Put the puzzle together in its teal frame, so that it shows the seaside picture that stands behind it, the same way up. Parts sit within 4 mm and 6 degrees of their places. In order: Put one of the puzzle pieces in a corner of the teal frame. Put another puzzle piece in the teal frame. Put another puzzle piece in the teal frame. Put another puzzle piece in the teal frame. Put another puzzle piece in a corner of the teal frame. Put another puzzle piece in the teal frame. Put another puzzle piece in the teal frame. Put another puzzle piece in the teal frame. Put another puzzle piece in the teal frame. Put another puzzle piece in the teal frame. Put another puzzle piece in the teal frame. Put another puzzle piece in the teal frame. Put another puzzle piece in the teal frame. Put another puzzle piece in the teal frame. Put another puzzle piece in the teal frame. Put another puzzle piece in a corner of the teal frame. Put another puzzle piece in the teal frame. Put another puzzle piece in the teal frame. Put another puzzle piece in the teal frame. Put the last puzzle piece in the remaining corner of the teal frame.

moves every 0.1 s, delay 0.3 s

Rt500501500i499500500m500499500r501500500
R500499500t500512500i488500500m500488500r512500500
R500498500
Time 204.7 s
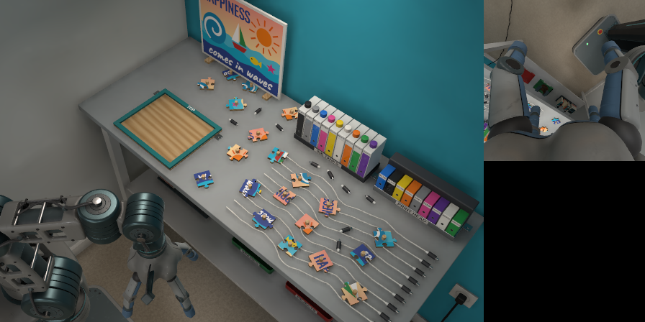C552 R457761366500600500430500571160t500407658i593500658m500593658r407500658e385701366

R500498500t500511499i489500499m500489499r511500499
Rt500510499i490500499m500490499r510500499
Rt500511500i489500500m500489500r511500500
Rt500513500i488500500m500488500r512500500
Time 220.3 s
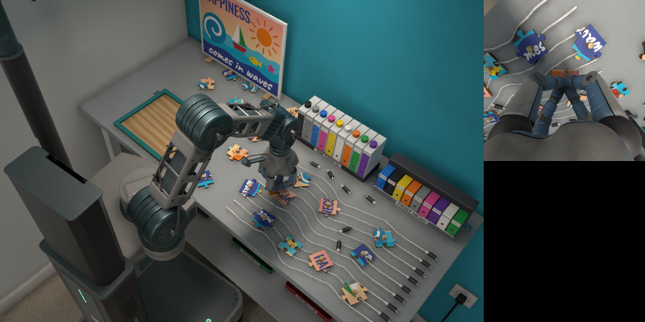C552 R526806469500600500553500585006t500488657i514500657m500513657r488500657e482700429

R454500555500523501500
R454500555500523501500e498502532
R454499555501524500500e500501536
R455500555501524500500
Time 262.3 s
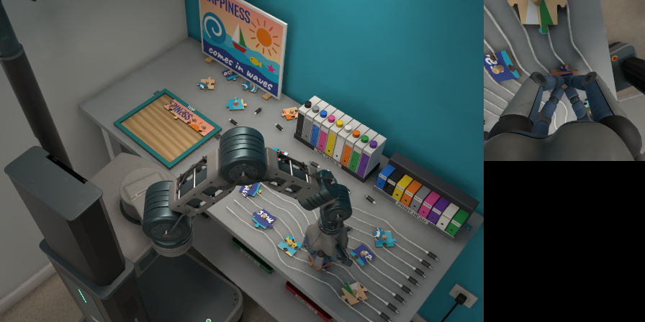C552 R557817411500600500408500539007t500487658i513500658m500513658r487500657e502706410

R500494500
R499487501
R496480505
R491478511
R484481522500499500500
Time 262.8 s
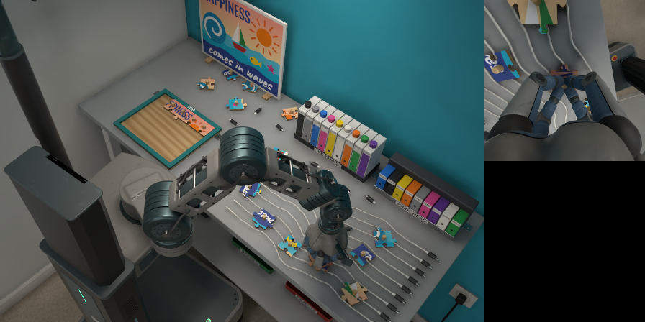C552 R557816411500600500408500539006t500487657i513500657m500513657r487500657e501705410

R475486532500497500500
R466493543500496500500
R460498551501496501500
R458500555501496501500e477492515
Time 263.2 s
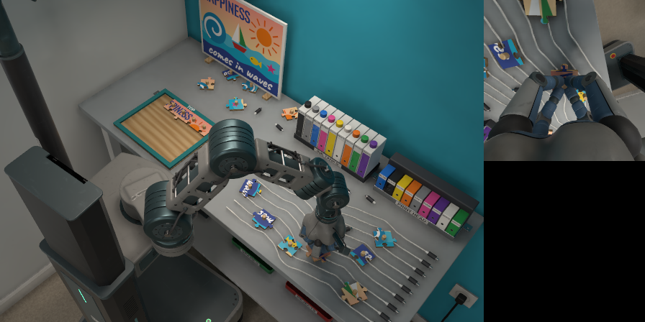C552 R554808416500600500408501539006t500487657i513500657m500513657r487500657e495700412

R457500555500496501500
R456500555500496501500
R457500556500496501500
R457500556501496500500
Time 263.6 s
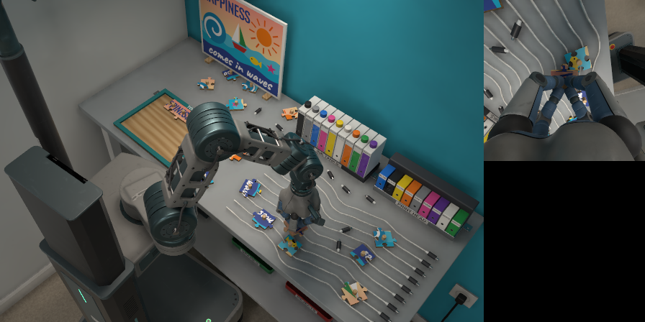C552 R539806436501600500406500534006t500487657i513500657m500513657r487500657e485695418

R456500556501496500500
R456500556500495501500
R457500556500495501500
R457500556500496501500e497504527
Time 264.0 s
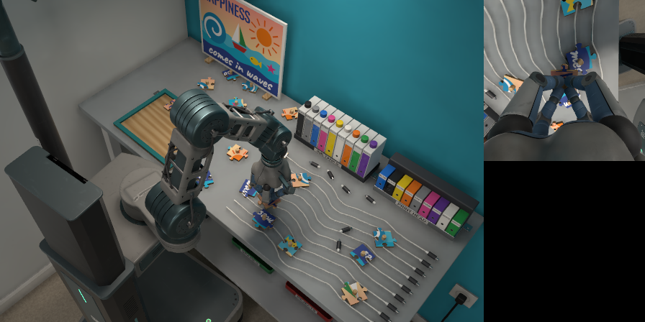C552 R521806460501600500404501528006t500487657i513500657m500513657r487500657e479692426

R457500556501496501500
R456500555501496501500
R457500556501496501500
R457500556500496500500
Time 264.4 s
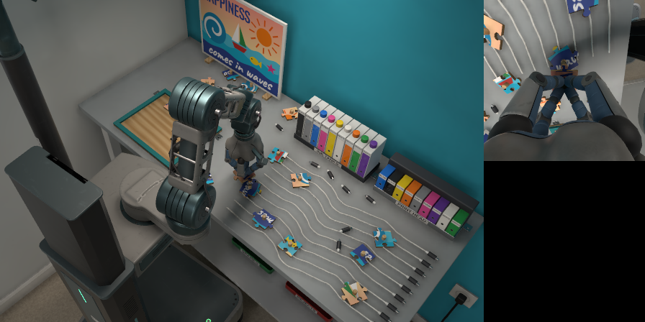C552 R503806484501600499402501522006t500487657i513500657m500513657r487500657e478693436

R457500555500495500500
R457500556501495500500e491513543
R457500556501496501500e489515543
R456500555501496501500e488515545
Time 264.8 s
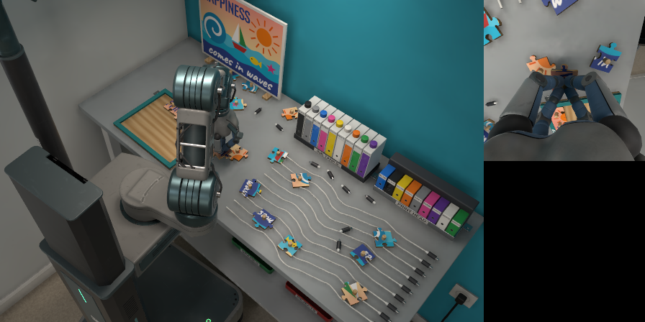C552 R485806507500600499401500516006t500487657i513500657m500513657r487500657e477695452

R456500556501496500500e485517546
R457500556501496500500
R457500555501495500500
R458500555501495500500
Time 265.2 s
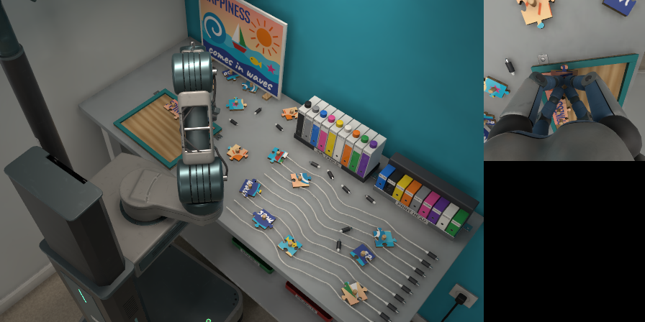C552 R467806531500600500400500510006t500487657i513500657m500513657r487500657e473701472

R459500554500496500500
R463500547501497501500
R470501538501497501500
R480503525501498500500e487516521
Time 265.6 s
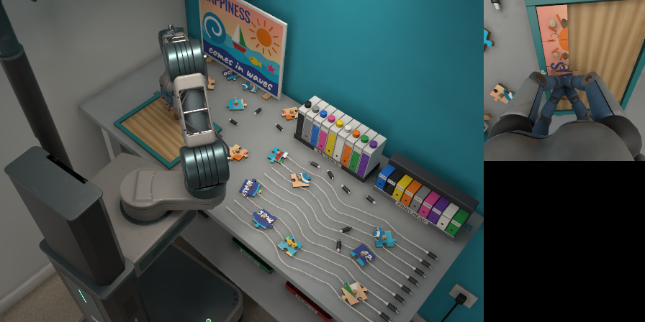C552 R449806555500600500400501503006t500487657i513500657m500513657r487500657e466709492

R488506516
R495509507
R499510502
R500508500
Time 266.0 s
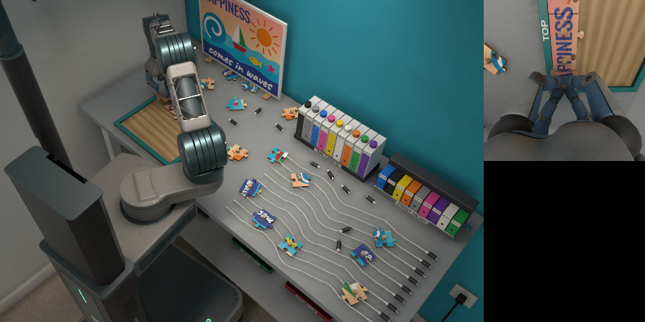C552 R436807571500600499400500499006t500487657i513500657m500513657r487500657e459717508

R500506499
R500504500
R500502500
hold
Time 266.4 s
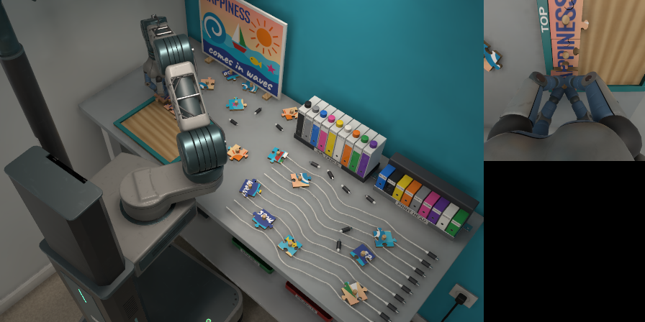C552 R435810573500600500400500499006t500487657i513500657m500513657r487500657e457719510

hold
R500501499500499500500
R500503498
R500505498500499500500
R500506499t500510496m501484491
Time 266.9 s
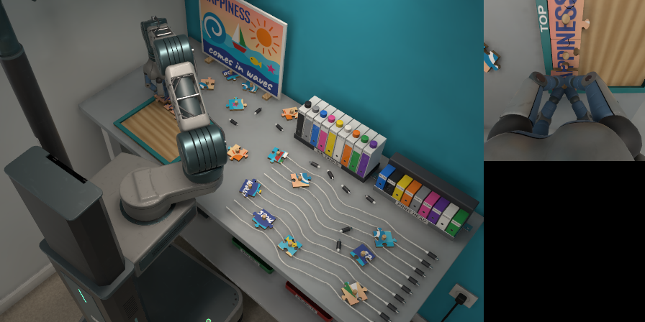C552 R435812573500600500400500499006t500487657i513500657m500513657r487500657e457720510

R500506500
R500506500
R500505500
R500503500
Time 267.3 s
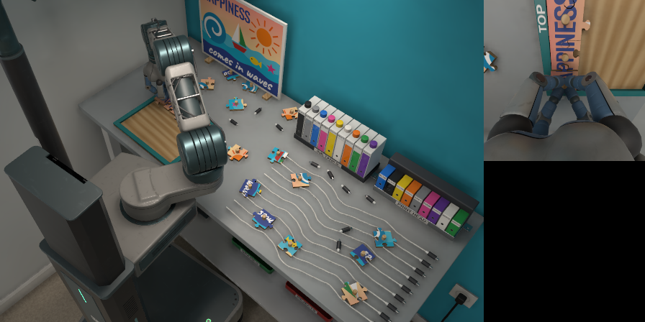C552 R435814573500600500400500498006t500488658i513500657m500513657r487500657e457720510

hold
R500501500
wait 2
Rt500505497i491500496m500491495r508500496
Rt500501500i499500500m500499500r501500500
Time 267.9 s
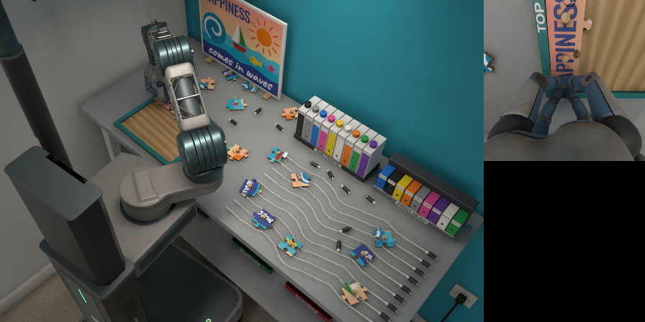C552 R435815573500600500400500498006t500488658i513500657m500513658r487500657e457721511

Rt500498500i502500500m500502500r498500500
Rt500496500i504500500m500504500r496500500
Rt500495499i504500499m500504499r496500499
Rt500496500
Ri503500500m500503500r499500500
Rt500498501r501500500
R501498500t500494500i504500500m500504500r498500500
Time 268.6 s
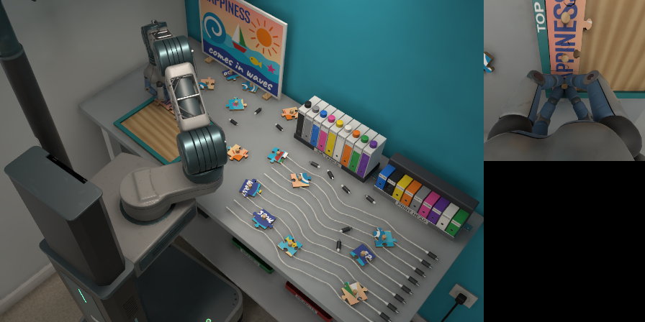C552 R435815573500600500400500498014t500484657i516500657m500516657r483500657e457721511

R501493500i503500500m500503500r497500500
R503488499500501500500t500497500i502500500m500502500
R507485497500502500500t500501500
R515484495500505500500
R527486491500510500500r500500501
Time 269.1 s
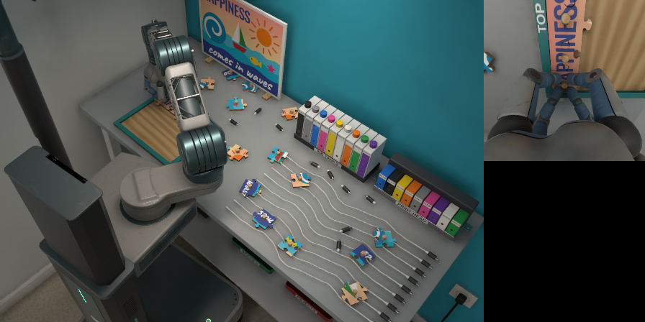C552 R435814573500600500400500498023t500479657i520500657m500520657r481500657e457720510

R539489487500514500500
R551495483500518500500
R558499482500520500500e528493477
R561500482500521500500e528495479
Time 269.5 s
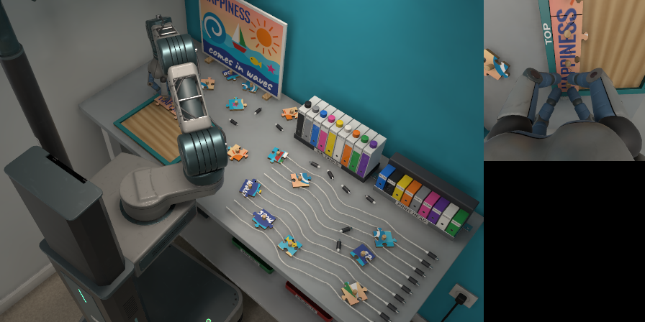C552 R441808571500600500400500506022t500479657i521500657m500521657r480500657e461716506

R562499484499521500500e528496483
R563499486499521500500
R563501488500522500500
R563500489500522500500
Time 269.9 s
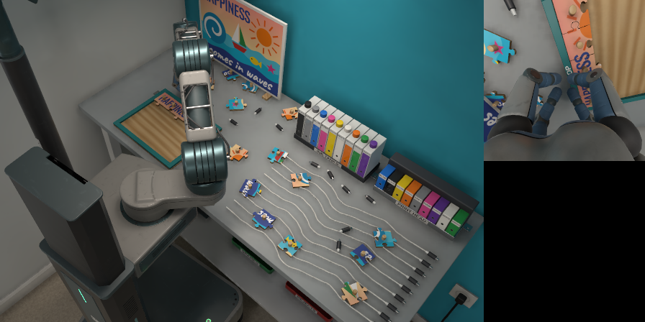C552 R464807563500600501406500533022t500479657i521500657m500521657r480500658e472713497

R563500492500521500500
R563500495500521500500e528509498
R564501497500522499500e527512499
R564500498500522499500
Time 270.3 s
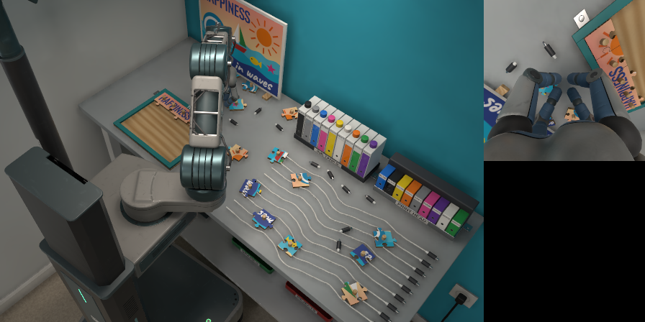C552 R491807557500600500421500561022t500479657i521500657m500521657r480500658e484712492

R563501501500521500500
R563500503500521500500
R559500502500519499500
R549500503500516499500
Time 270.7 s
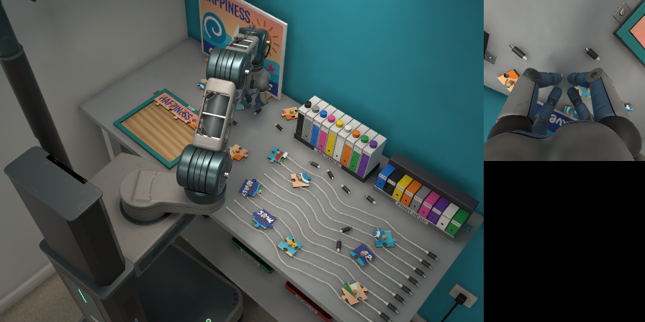C552 R517807555500600500444500583022t500479657i521500657m500521657r480500658e495716491

R537501503500512499500
R525505503501509499500
R516508503500506500500
hold
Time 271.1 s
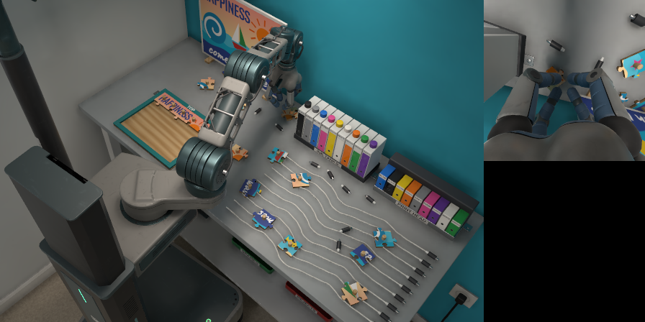C552 R541807555499600499468500595022t500479657i521500657m500520657r480500658e507722496

hold
hold
hold
R500507500
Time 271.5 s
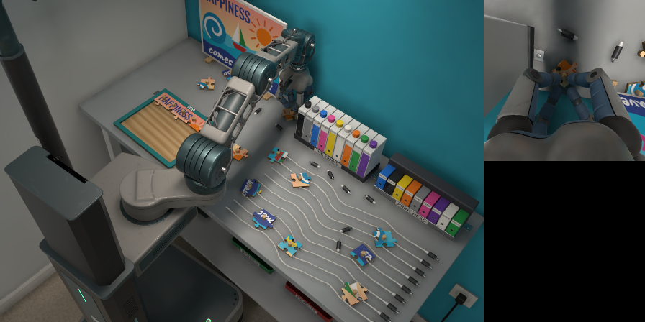C552 R549809556500600500476500597022t500479657i521500657m500521657r480500658e511726498

R500514499r502500499
R500517500t500503498i495500498m500495498r506500497e502510501
R499515500t500502500i498500500m500498500r502500500
R500511500t500502499i496500498m500496498r504500498
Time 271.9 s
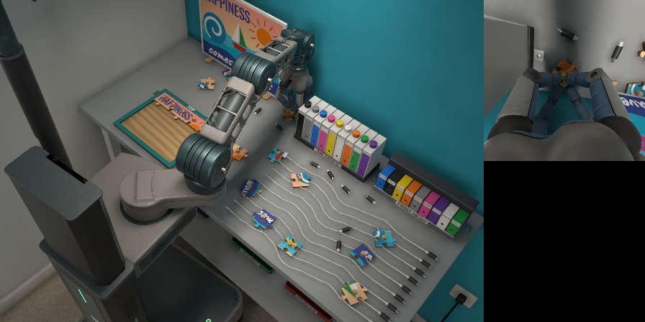C552 R549810556500600500476500597022t500479657i521500657m500521657r480500658e511726498

R500507500t500502501i498500501m500498501r502500501
R500503500t500503501i497500501m500497501r503500501
Rt500503501
Rt500504500i496500500m500496500r504500500
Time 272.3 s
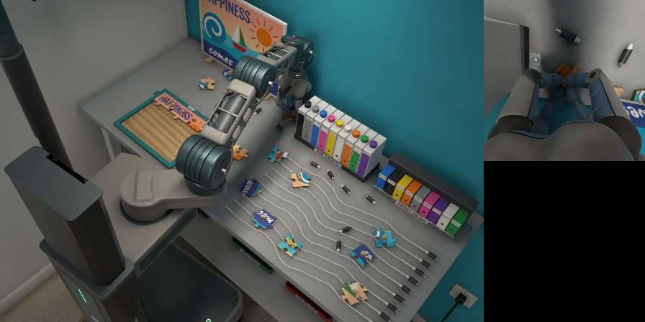C552 R549816556500600500476500597018t500481657i518500656m500518656r483500657e511729498

Rt500505500i495500500m500495500r505500500
Rt500505500i499500500r503500500
Rt500502498i497500498m500497498r504500498
Rt500505496i490500494m500491494r510500494
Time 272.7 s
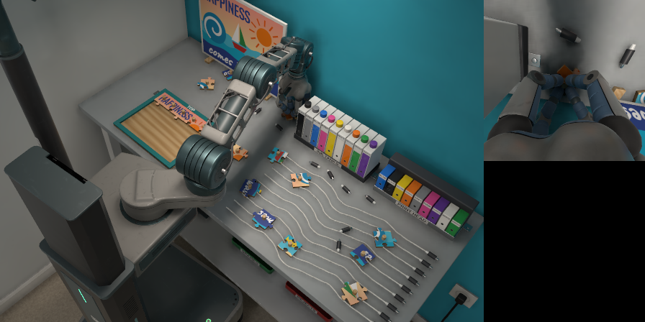C552 R549817556500600500476500597011t500485658i515500658m500515657r486500658e511729498

Rt500509494i485500491m500486491r515500491
Rt500508496i487500493m500488493r513500493
hold
hold
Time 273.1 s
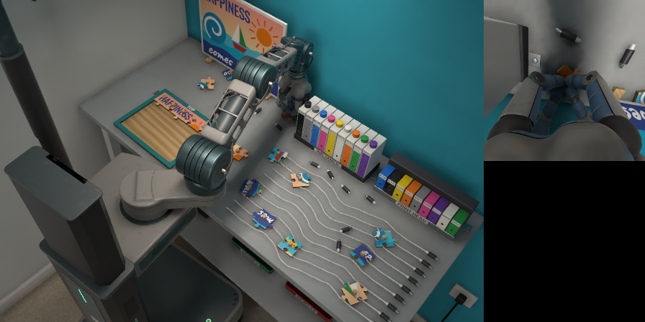C552 R549817556500600500476500597008t500486657i514500657m500514657r487500658e511729498

R500493500t500508496i487500493m500488494r513500493
R499487500r513500492
R496481499500503500500i486500493m500487493r514500492
R491479497500508500500
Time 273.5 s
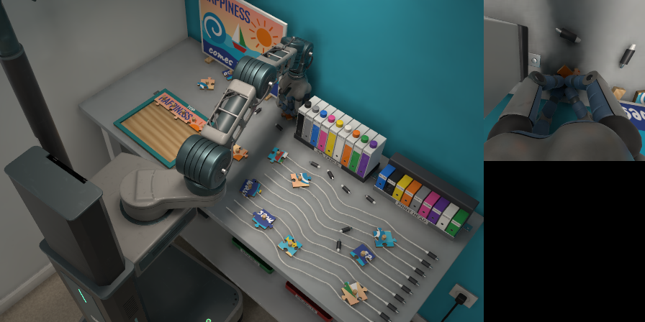C552 R549817556500600500476500597007t500487657i514500657m500513657r488500657e511729498

R482480494500516500500
R473485490500523500500t500509496
R464492487499531501500
R458498485500537501500e480481481
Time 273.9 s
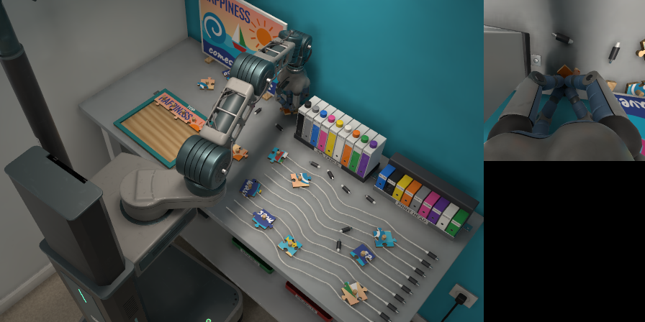C552 R546809555500600500484500599007t500487657i514500657m500513657r488500657e510725496

R454500484500540500500e477483480
R453499483500541500500
R453499484500541501500
R454500484500541501500
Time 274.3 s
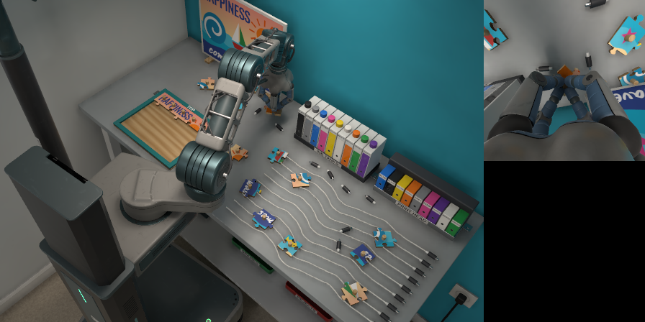C552 R530806550500600500530499595007t500487657i514500657m500513657r488500657e502716490

R454500483500541501500
R453500484500541501500
R454500484500541501500
R454500484500541501500
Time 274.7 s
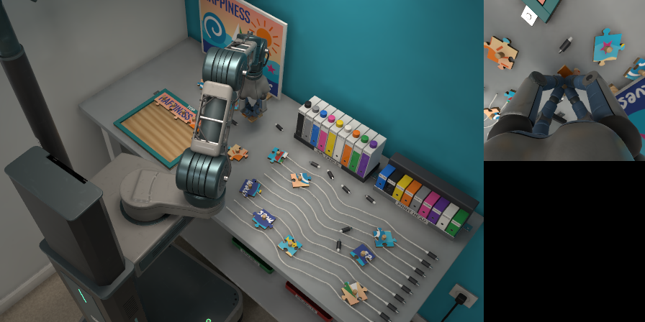C552 R511806543501600500579499562007t500487657i514500657m500513657r488500657e492709482

R454500483500541501500e481494485
R453500484500541501500
R454500483499540501500
R455500484499539501500
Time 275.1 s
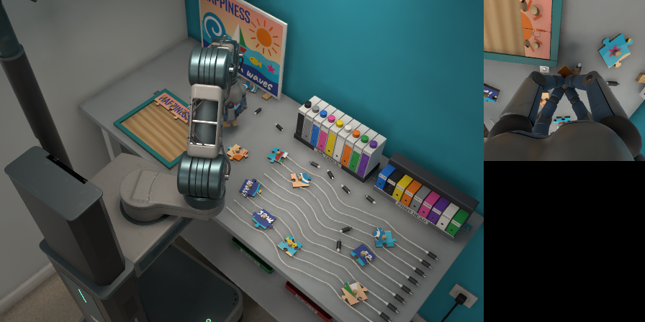C552 R491806537501600501600499507007t500487657i514500657m500513657r488500657e483703477

R461500487500535501500
R468500489500529500500
R478503492500520500500
R487506496500512500500
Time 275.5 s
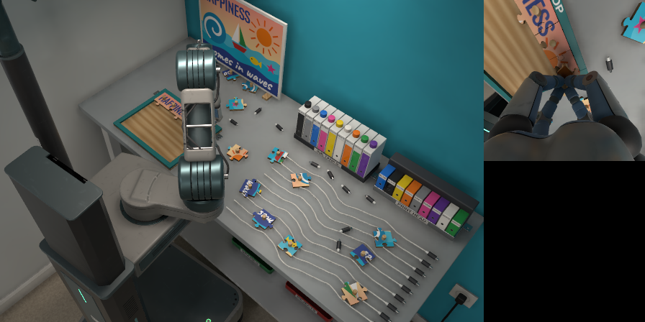C552 R472806530500600500588500452007t500487657i514500657m500513657r488500657e476700471

R494509498500506501500
R498510499
R500508500
R501506500
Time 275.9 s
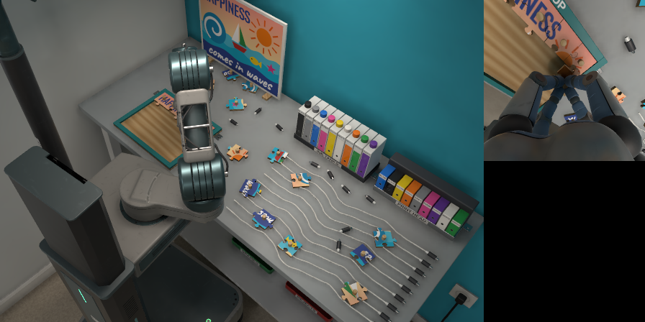C552 R463808528501600500573500431007t500487657i514500657m500513657r488500657e472700470

R501504500
hold
R500501500
hold
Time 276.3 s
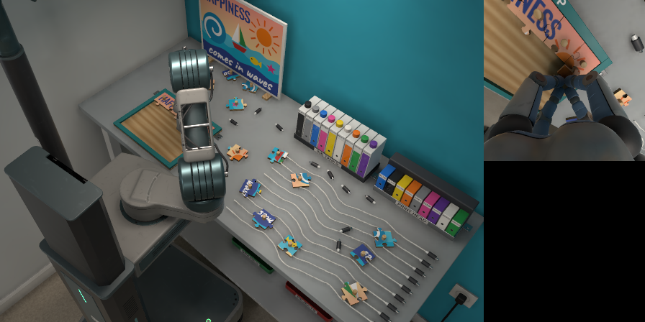C552 R463811527500600500572500431007t500487657i514500657m500513657r488500657e471701472

hold
hold
R500501500500499500500i485500492
R500503500
R499505499500499500500
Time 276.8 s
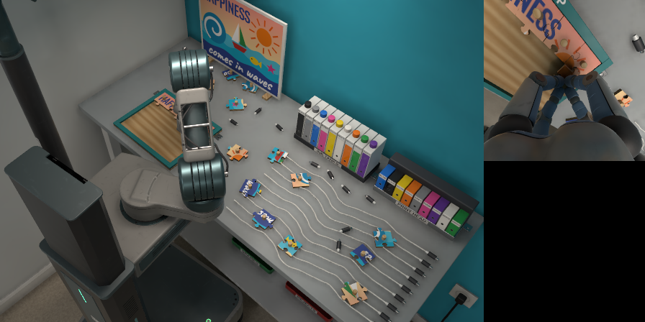C552 R463812527500600500572500431007t500487657i514500657m500513657r488500657e471701472

R499506499
R500506499
R500506500
R500505500
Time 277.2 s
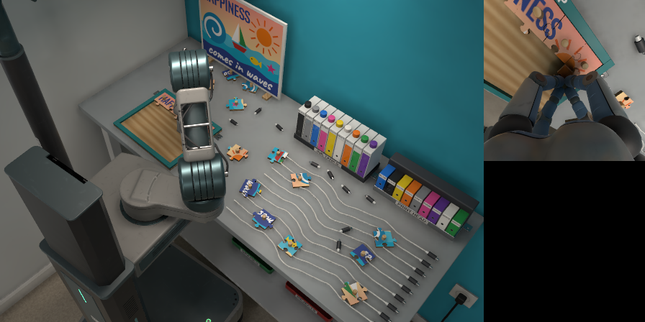C552 R463813527500600500573500432007t500487657i514500657m500513657r488500657e471701472

hold
hold
hold
Rt500506497i490500495m501491495r509500495
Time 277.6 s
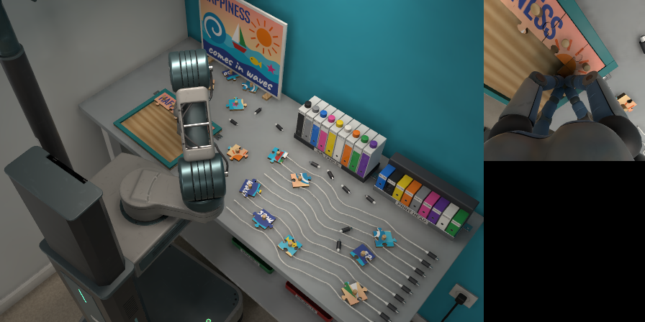C552 R463815527500600500573500432007t500487657i514500657m500513657r488500657e471702474

Rt500501499i498500499m500498499r502500499
Rt500498500i502500500m500502500r498500500
Rt500496500i504500500m500504500r496500500
hold
Rm500502500r498500500
R500498500t500496500i503500500m500503500r496500500
R500494500m500503500r496500500
R502489500500498500500
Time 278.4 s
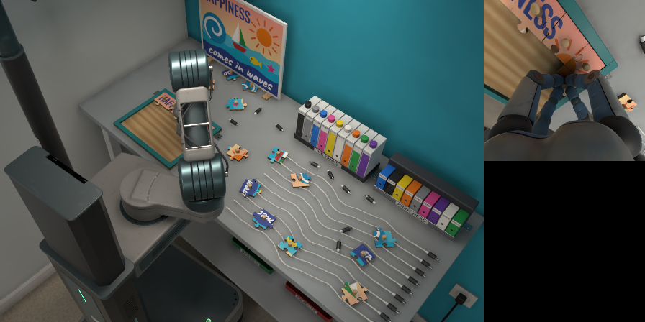C552 R463815527500600500573500432014t500484657i517500657m500516657r485500657e471702474

R507485498500495500500
R516485494500490500500i501500500
R529486488500481500500r499500500
R541489483500472500500
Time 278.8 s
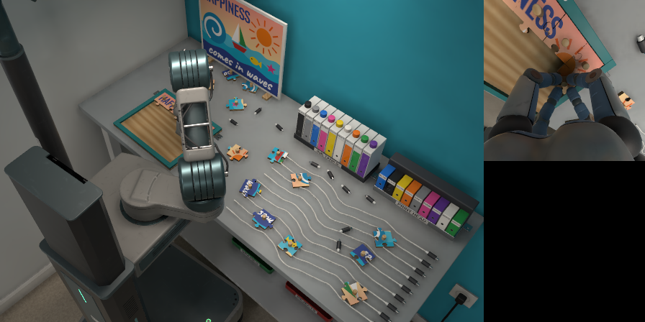C552 R463813527500600500574500432020t500480657i520500657m500519657r481500657e471701472

R553494478500465500500
R557498476500462499500e516498479
R553500478500464499500e514501482
R543501481499470499500
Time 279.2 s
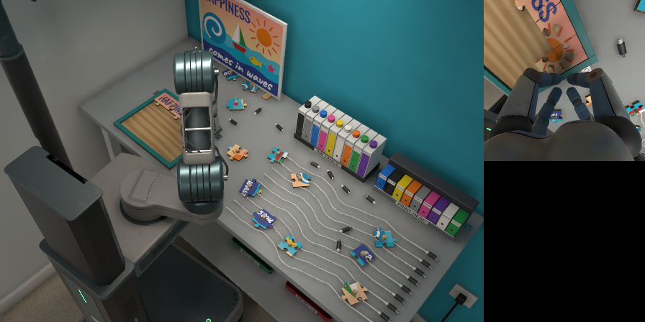C552 R474807522500600500589500454021t500480657i520500657m500520657r480500657e476698465

R529505488499479500500
R517507493500488500500
R507505497500495499500
R502501500500498499500
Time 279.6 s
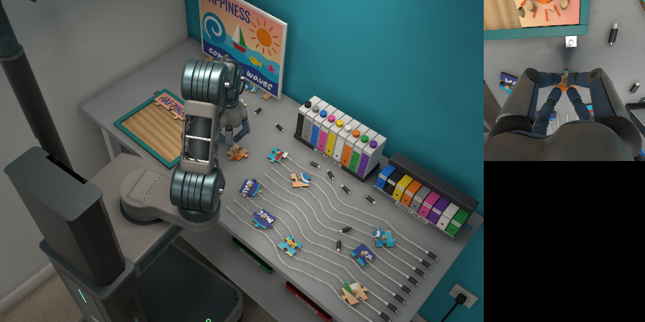C552 R496807513500600500600500502021t500480657i520500657m500520657r479500657e482697458

hold
R500500500
hold
R500505500
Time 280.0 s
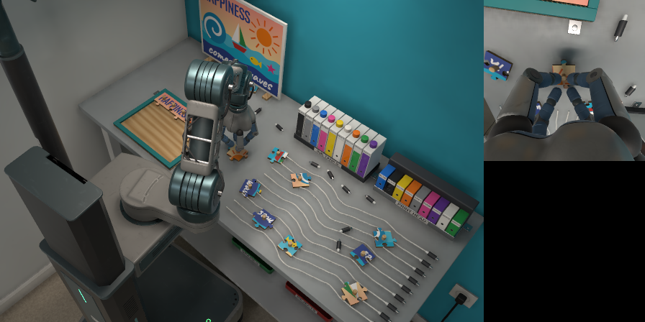C552 R500809511500600500599500513021t500480657i520500657m500520657r479500657e484698458

R500512500t500501500i499500500r501500500
R500516500t500502499i496500499m500497499r504500499
R500516500t500500501i499500500m500500501r501500500
R499513500t500501499i498500499m500498499r502500499
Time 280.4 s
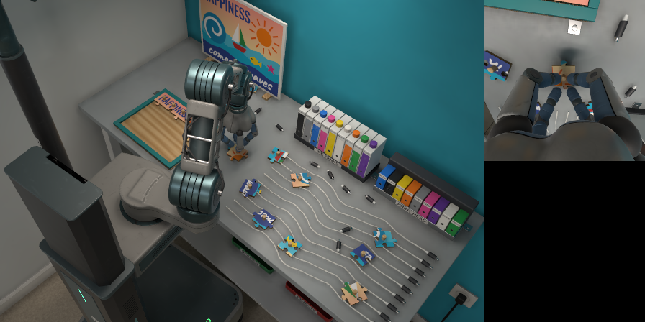C552 R500810511500600500599500513021t500480657i520500657m500520657r479500657e484698458

R499508500t500500501i500500501m500501501r500500501
R500504500t500505501i497500501m500496501r503500501
Rt500503501i497500501m500497501r503500501
Rt500505500i495500500m500495500r505500500
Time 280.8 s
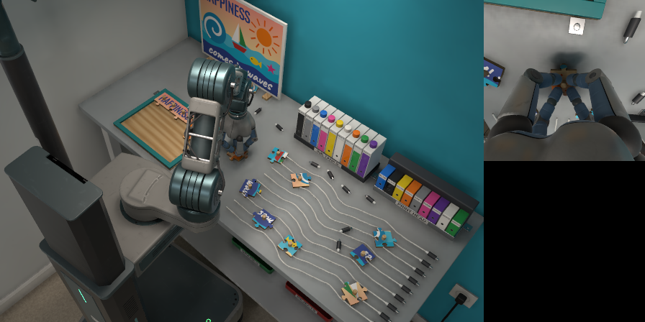C552 R500816511500600500599500513019t500481657i518500657m500519657r482500657e485700462

Rt500506500i495500500m500494500r505500500
Ri495500500m500494500r501500500
Rt500501499i499500499m500498499r502500499
Rt500504497i493500496m500493496r508500496
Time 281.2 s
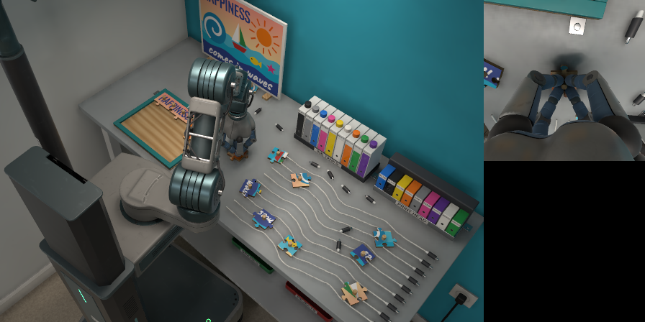C552 R500817511500600500599500513011t500485658i515500658m500515658r485500658e485700462

Rt500508495i488500493m500487492r514500493
Rt500511494i485500491m500484491r517500491
Rr516500491
hold
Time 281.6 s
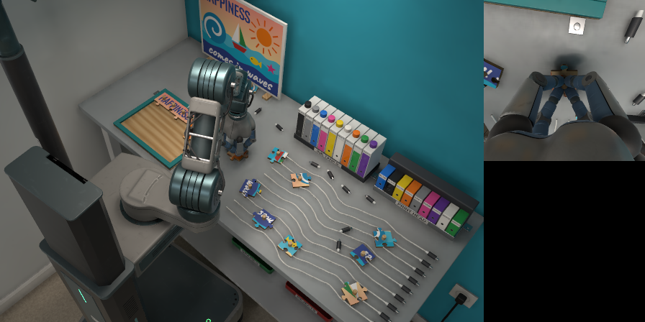C552 R500817511500600500599500513008t500487658i513500657m500514658r486500658e485700462

Rr515500492
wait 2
R500494500
R499487501
R496480502500496500500
R490478505500491500500
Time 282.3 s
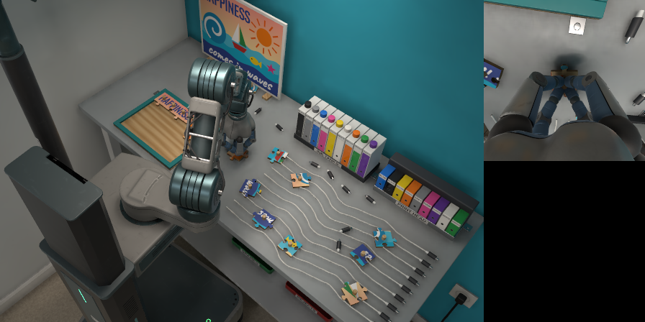C552 R500817511500600500599500513006t500488657i512500657m500513657r487500657e485700462

R481481510500483500500
R472487515500476500500
R463493520499467500500
R457498523499462500500
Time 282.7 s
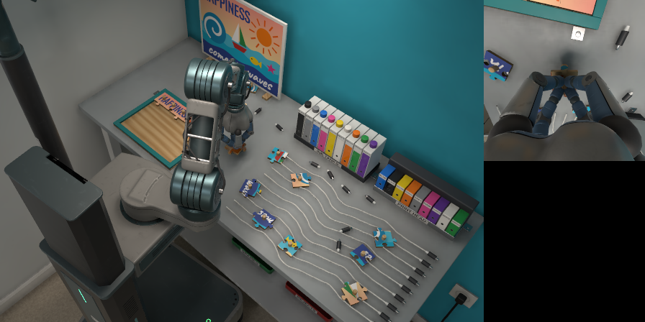C552 R497809512500600500598500522006t500488657i512500657m500513657r487500657e483698459

R454500525500459500500
R453500525500458501500e486505521
R453500524500458501500e485507522
R455500523500460500500
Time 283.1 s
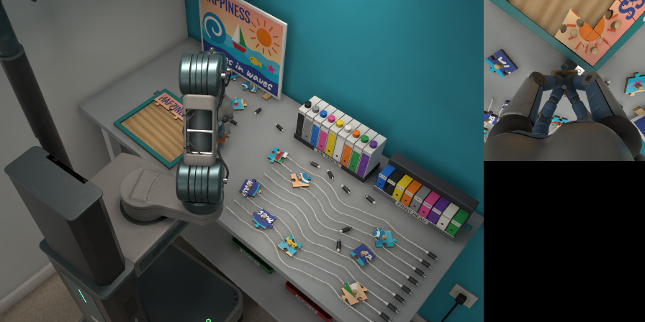C552 R482806521501600500576500565006t500488657i512500657m500513657r487500657e479696463

R460500521500464500500
R467501518500470500500
R477504512500479501500
R486506507501488501500
